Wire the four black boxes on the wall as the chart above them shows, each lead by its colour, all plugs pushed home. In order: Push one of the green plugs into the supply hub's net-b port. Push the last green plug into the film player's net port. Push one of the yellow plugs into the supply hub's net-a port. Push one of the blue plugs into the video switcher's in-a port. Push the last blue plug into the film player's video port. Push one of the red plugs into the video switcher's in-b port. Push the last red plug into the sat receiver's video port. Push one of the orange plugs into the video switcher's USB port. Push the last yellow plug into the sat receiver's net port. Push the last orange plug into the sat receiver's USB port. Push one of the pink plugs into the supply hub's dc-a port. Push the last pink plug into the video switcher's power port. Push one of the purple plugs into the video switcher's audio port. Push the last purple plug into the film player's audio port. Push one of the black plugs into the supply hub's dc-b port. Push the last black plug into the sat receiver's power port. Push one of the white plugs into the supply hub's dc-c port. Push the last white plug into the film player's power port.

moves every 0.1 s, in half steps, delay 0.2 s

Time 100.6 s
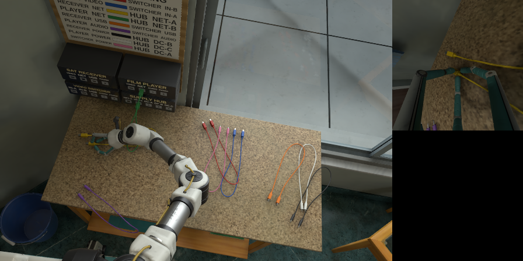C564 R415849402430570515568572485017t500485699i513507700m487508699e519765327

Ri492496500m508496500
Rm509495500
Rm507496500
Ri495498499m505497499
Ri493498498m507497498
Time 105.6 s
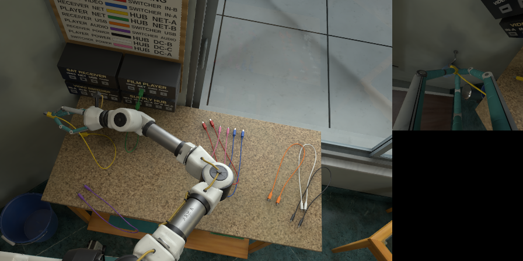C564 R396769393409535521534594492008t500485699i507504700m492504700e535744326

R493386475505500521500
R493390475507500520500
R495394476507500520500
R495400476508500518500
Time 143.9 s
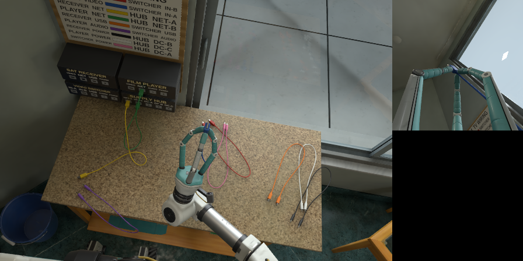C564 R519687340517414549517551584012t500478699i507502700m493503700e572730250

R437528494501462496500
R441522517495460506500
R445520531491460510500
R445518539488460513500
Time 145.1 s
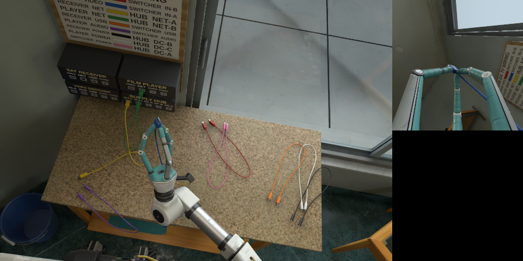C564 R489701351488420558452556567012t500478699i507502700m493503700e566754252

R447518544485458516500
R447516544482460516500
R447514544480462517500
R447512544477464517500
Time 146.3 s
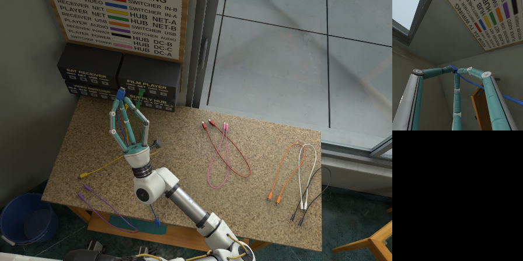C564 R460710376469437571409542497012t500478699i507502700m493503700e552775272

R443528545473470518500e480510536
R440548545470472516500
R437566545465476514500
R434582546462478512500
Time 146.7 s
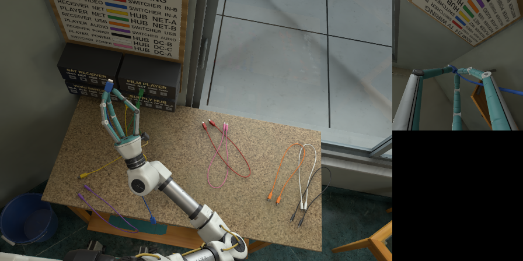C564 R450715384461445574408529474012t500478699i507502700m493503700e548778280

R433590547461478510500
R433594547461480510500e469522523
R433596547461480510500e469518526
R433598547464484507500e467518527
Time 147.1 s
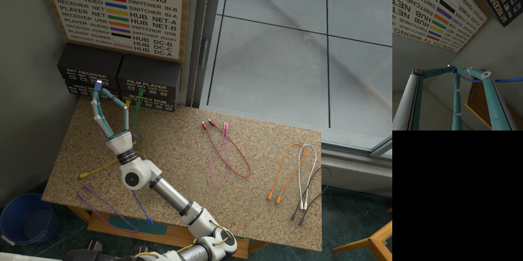C564 R438731393454459579411514456012t500478699i507502700m493503700e540783284

R433600547469486504500e464518527
R433602544474490498500
R434602543478492494500
R434602540481496491500
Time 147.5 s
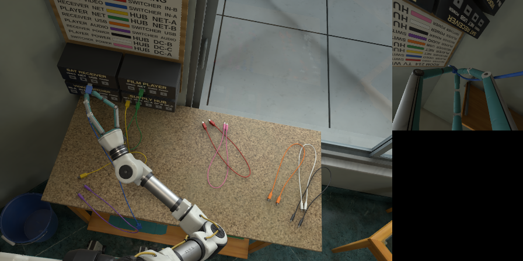C564 R426749402448474581416500446012t500478699i507502700m493503700e533788289

R435604538484498491500
R434606531485498489500e450522522
R432606522485498489500e453520519
R431606508487500488500e455518516
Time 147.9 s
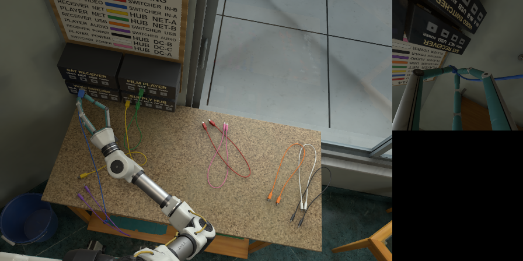C564 R415769409444485582417498444012t500478699i507502700m493503700e524792294

R429606495488500486500
R426606484488500486500
R427602479488500486500
R436594487490500488500
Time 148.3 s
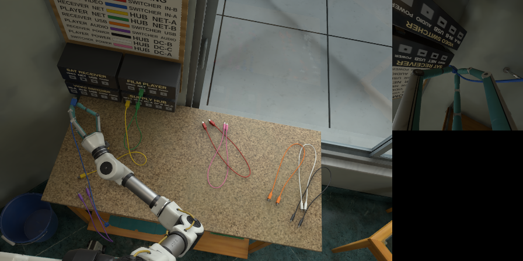C564 R403789411443495582418500443012t500478699i507502700m493503700e515796297

R446580503491500489500e457510512
R466556529494500492500
R485532552
R502514569497500497500
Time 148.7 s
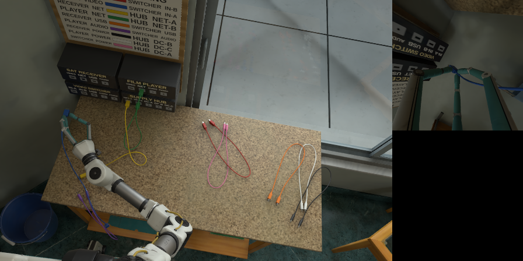C564 R392805409443503582418502443012t500478699i507502700m493503700e506800297

R509504570
R507498549
R503498524
R500498506
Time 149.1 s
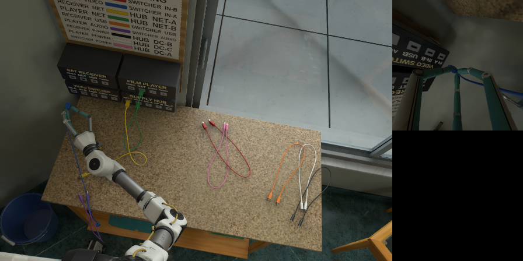C564 R392808421443505582418502443012t500478699i507502700m493503700e500798303

hold
hold
hold
hold
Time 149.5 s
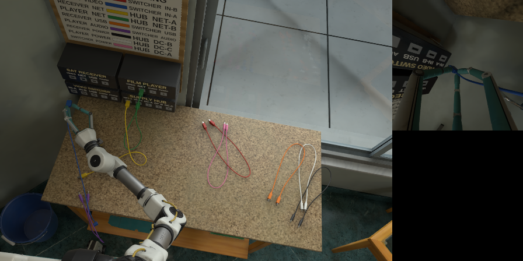C564 R392809423443506582418502443012t500478699i507502700m493503700e500797305

hold
hold
hold
R499498499
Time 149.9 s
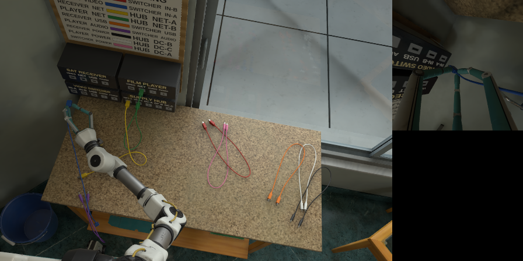C564 R392809423443506582418502443012t500478699i507502700m493503700e500797305

R501498511
R502498521
R501496520
R499498510
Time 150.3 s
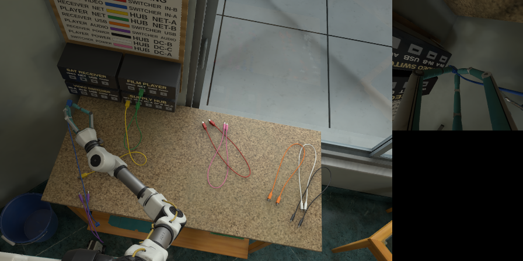C564 R393809424443506582418502443012t500478699i507502700m493503700e500797305

hold
hold
hold
hold
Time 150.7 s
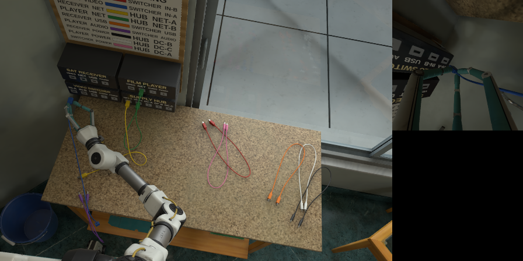C564 R393809426443506582418502443012t500478699i507502700m493503700e499796307

hold
R499498501500502500500
R499498507500504500500
R501498511499506501500
R501498517497508503500
R502498518497508503500
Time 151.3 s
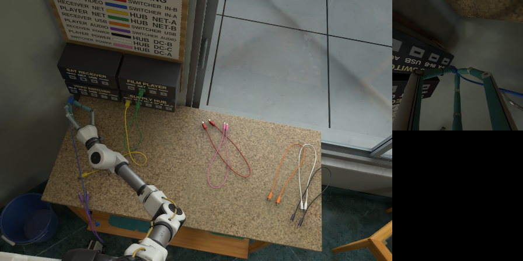C564 R393809427444506583417502444012t500478699i507502700m493503700e499796307

R501498520497508503500
R499496516
R496496513499504501500
R496496510
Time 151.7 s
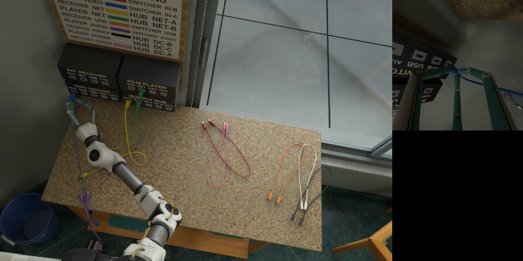C564 R394809431448506585415500448012t500478699i507502700m493503700e496797307

R495496509
R495496506
R496496504
R499498504
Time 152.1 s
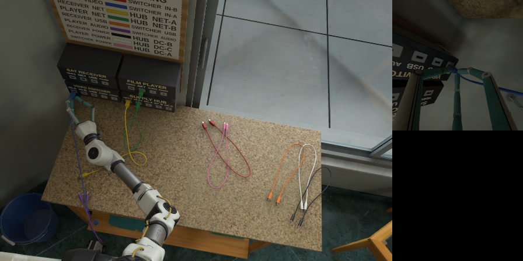C564 R394809433449506586414499449012t500478699i507502700m493503700e494796308

hold
hold
hold
hold
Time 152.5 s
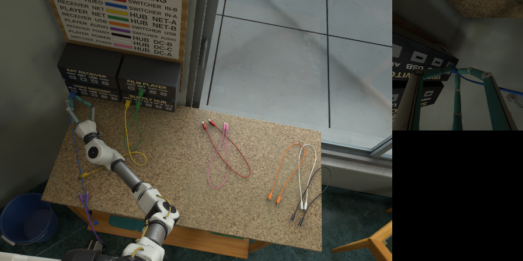C564 R393809434449506586414499449012t500478699i507503700m493504700e493796309

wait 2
R499496501500504500500
R497496500501508499500
R494498500503516500500
R494498500504524498500
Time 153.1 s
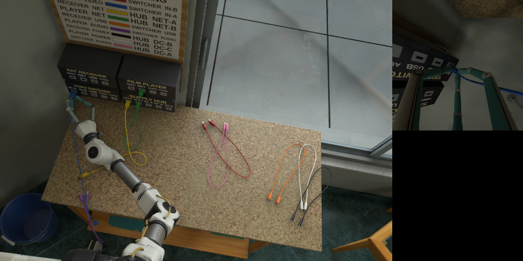C564 R394809434450506586414499450012t500478699i507503700m493504700e493796309

R494500500504530498500
R493500502506536500500
R494500503507538498500
R494500503507536498500i497499499m501499500e429506495
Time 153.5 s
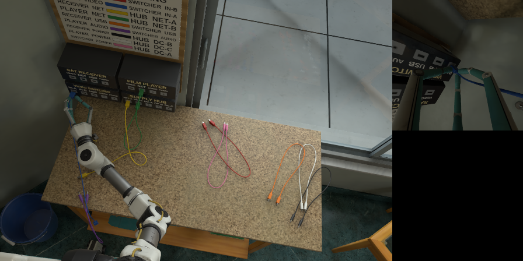C564 R393809434462505592408500462013t500478699i508504700m493504700e486799305

R497500503504532498500i495498498m502497499
R499500504504526498500i493497497m503496499
R499500501503518500500i490495496m506495498
Ri489494496m508493498
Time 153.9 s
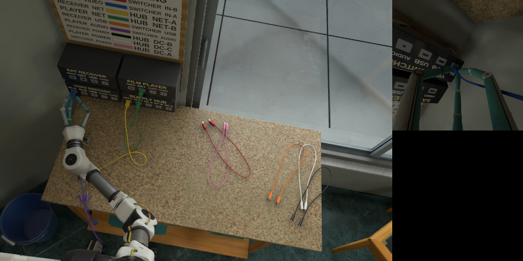C564 R393809434480502598402502480014t500478699i508505700m492505700e474801303

Ri487493495m511492497
R504498504
hold
hold
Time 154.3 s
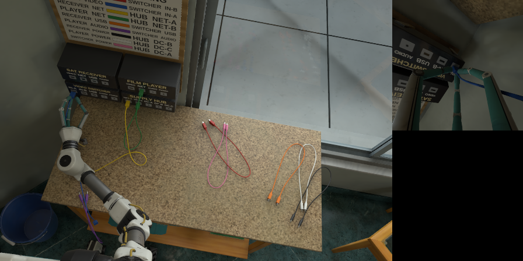C564 R393809434485500599401502485012t500478699i507502699m491503700e470801303

Ri498503500m505502498
R505500507i497504500m508503497
R506500508i496505500m510503496
R505498510i493501499m512499495
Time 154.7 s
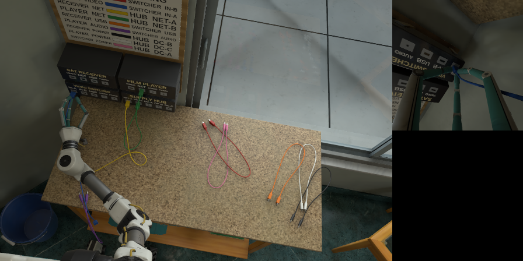C564 R393809434486501599401502486013t500478699i507504700m492504700e470801303

R506498511i489496497m512494495
R508500512i485491495m512489496
R509500517501504499500
R511500518
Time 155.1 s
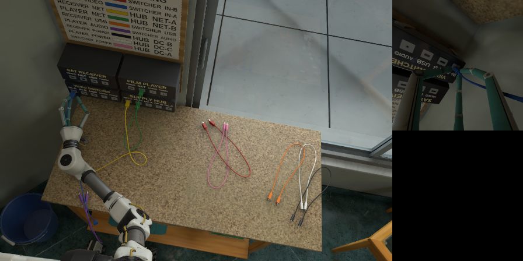C564 R394809435486501599401502486017t500478699i510508701m495508699e470801303

R512500519i492495497m500494501
Ri488493495m500491501
R514502518i484490493m500488501
Ri484490493m505488500
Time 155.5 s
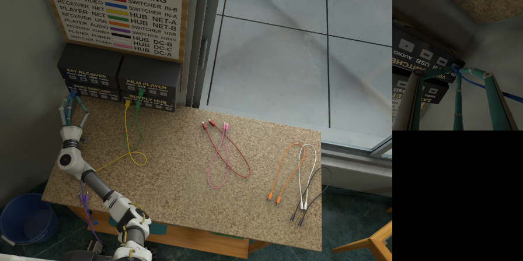C564 R394809435486500599401503486015t500478699i509506701m493506700e470801304

Ri483490493m510490498
Ri485489494m519496494
hold
hold
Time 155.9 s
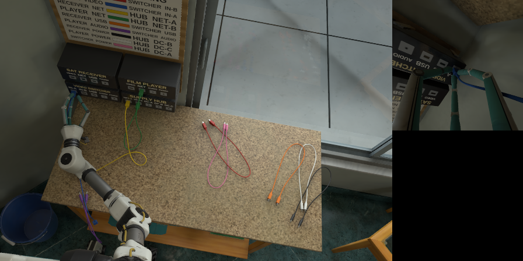C564 R394810436486500599401503486015t500478699i505503698m486497703e469800304

R509496508i501500502m511512496
Rm510515496
Ri500499503m509515496
Ri493494500m514511494
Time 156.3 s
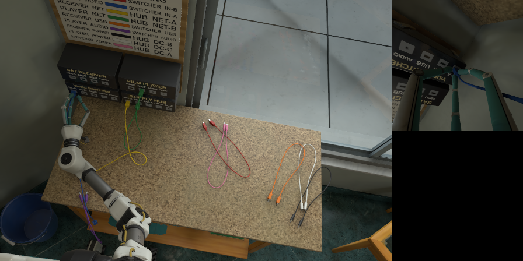C564 R395809437487500599401503487016t500478699i508506700m489502701e469800304

Ri487493496m517503494
Ri482492492m520496495
hold
Ri492499495m503491501
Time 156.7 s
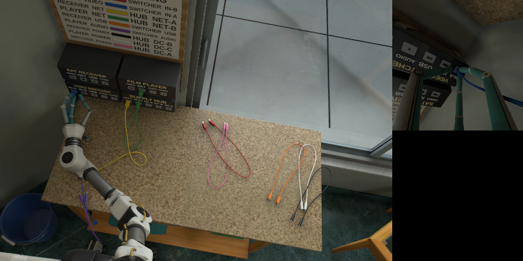C564 R396809438487500599401502487019t500478699i512504703m492511698e470800305

Ri489501495m505487500
Ri486503494m507483499
Ri482503493m512485496
Ri481503493m519491493
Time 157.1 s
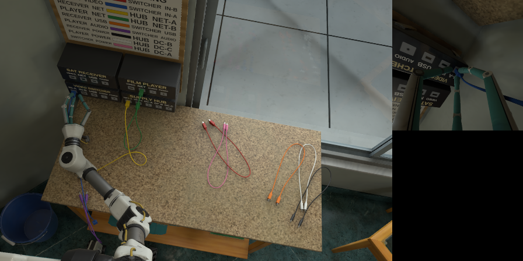C564 R396809438487500599401502487016t500478699i509503700m488502702e469800305

Ri480502494m521500493
hold
Ri512507500m489506500
Ri509504497m486505499
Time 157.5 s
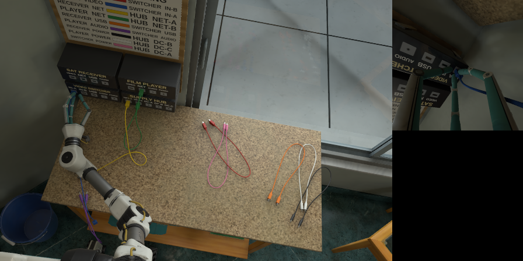C564 R396809438487500599401503487015t500478699i507505699m488498702e469800305

Ri510503497m485503499
Ri508503499m493504499
Ri503502502m504505499
Ri500501503m508506499
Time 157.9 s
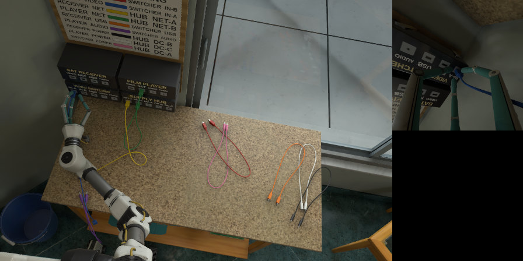C564 R395809438487500599401503487031t500478699i516509696m474502701e469800305

Ri498499502m507504499
hold
hold
hold
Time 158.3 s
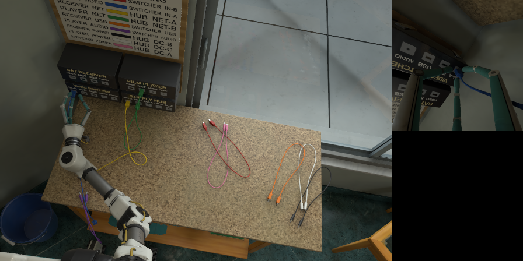C564 R396809438487500599401503487029t500478699i518510699m481509700e469800305

R498498496m503500499
R497498492t500502500m500501499
R497498486m500501500
R498498482t500501500
R501498469
R505494456500500500500
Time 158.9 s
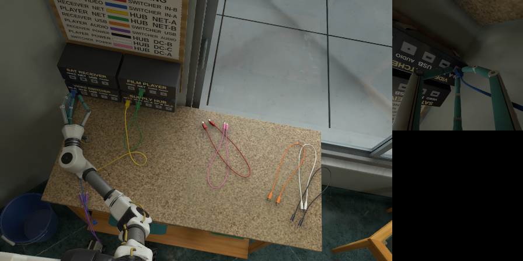C564 R395809437487500599401502487027t500480699i517510699m483510699e470801304

R510490436
R513486417
R516484399
R518482392501498499500
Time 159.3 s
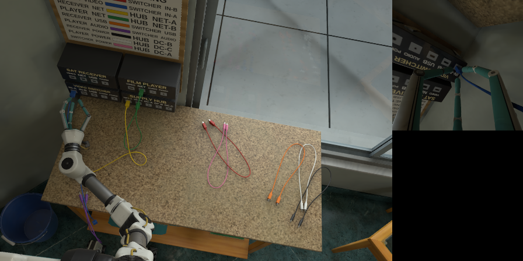C564 R397809430487501599401502487028t500479699i517510699m482510700e472804299

R516482396504494496500
R517482407507488493500e570514447
R515484424509480487500e588500466
R513486439510472483500
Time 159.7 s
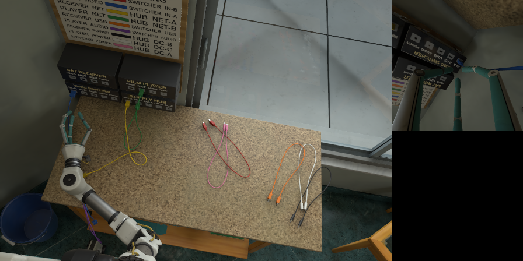C564 R400806412486501599401503486028t500479699i517510699m482510700e480810285

R509486449513466480500
R508486453513464477500
R508486456512464475500
R508488459512464475500
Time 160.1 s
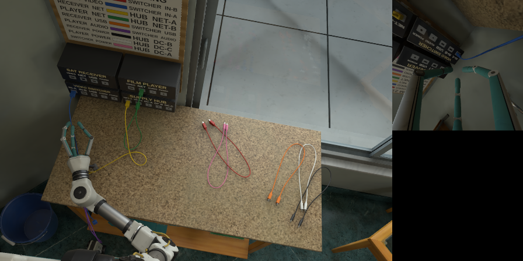C564 R402804400471497596405513472028t500479699i517510699m482510700e496809280

R508488461510464474500
R508488461511464473500
R507486463510464471500
R507486463510464471500
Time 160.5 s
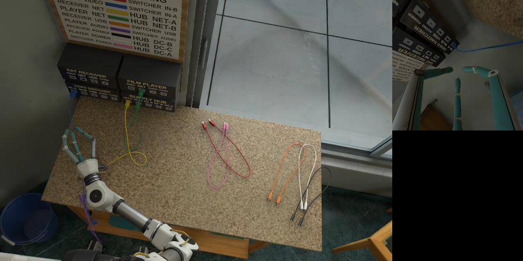C564 R403802392451496587416530454028t500479699i517510699m482510700e513803282

R504484463510464471500
R505484464508466470500
R505484464508466470500e568436529
R503482464508466470500e564432534
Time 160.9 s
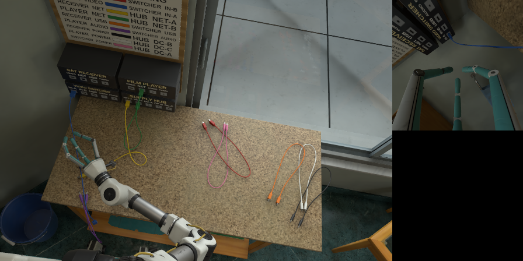C564 R403800385433501574434546440028t500479699i517510699m482510700e527794285

R503482464507466469500e559424540
R500482465507466469500e555414547
R500482465507466469500e551402557
R500488467506468467500e545394563
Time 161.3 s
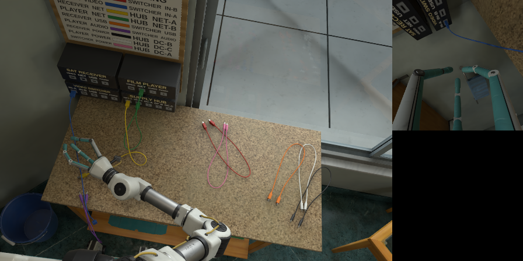C564 R404798378421511560457559432028t500479699i517510699m482510700e538782291

R500494467504468466500e533390565
R497500468504470466500
R496508469503470464500
R496514472504470463500
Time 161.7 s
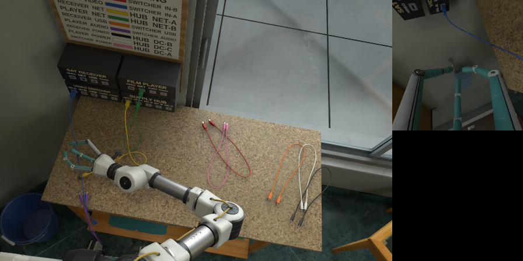C564 R404798372414525545483568429028t500479699i517510699m482510700e546763303

R496516472502470462500
R499518472501472463500
R497518470501472463500
R497520470501472463500
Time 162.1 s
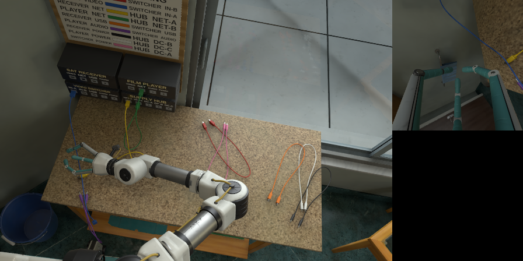C564 R405801366415542530510571430028t500479699i517510699m482510700e546745315

R496518472502472462500
R494520473502472462500
R494520473502472462500
R494520471502472462500
